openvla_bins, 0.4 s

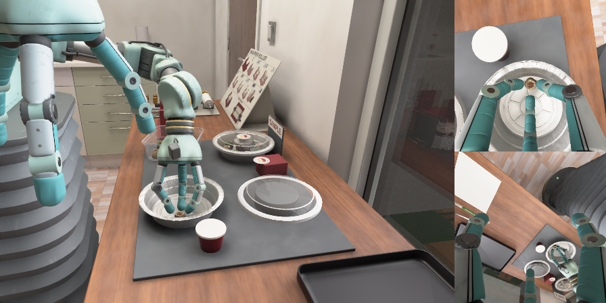R -145 -9 287, -2 91 41, -29 -40 87, 142, tips 0 -82 147, 71 41 147, -71 41 147. L -99 114 664, 0 100 0, -85 0 -53, 26, tips 0 21 147, 18 -10 147, -18 -11 147. Base. Camera 425, 2 -91 -41

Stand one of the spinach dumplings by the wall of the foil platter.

128 128 128 128 128 128 255 128 128 128 128 128 128 128 128 128 127 71 136 132 112 123 47 128 128 128 128 128 128 128 128 128 128 128 128
